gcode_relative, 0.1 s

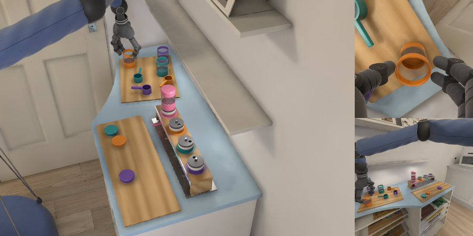R 859 244 86, 9 8 -99, -56 83 2, 60, tips 0 -42 177, 15 41 178, -15 41 178. Camera 363 -1403 1152, 31 68 -66, 90 -43 -1

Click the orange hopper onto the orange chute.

G91 G1 X0.0 Y0.0 Z0.0 A0.0 B0.0 C0.0 S51.4
M100 (thumb) 0.0 1.4 0.0
M100 (index) 0.0 -1.3 0.0
M100 (middle) 0.0 -1.3 0.0
